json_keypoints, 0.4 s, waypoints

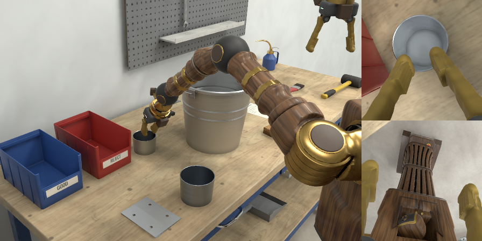R 426 63 445, 0 -1 -100, 0 -100 1, 100. L 604 569 99, 47 28 -84, 51 -86 0, 22. Camera -547 551 714, 89 -7 -45, -7 -100 2
{"right": {"points": [426.6, 63.7, 565.2, 426.4, 123.1, 444.9, 426.4, 3.1, 445.5]}, "left": {"points": [548.2, 535.2, 200.1, 615.0, 550.5, 99.4, 593.6, 586.7, 99.5]}}

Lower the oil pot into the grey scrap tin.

{"right": {"points": [426.6, 63.4, 565.3, 426.5, 122.9, 445.0, 426.5, 2.9, 445.5]}, "left": {"points": [569.4, 548.8, 170.1, 636.2, 564.1, 69.4, 614.8, 600.3, 69.5]}}
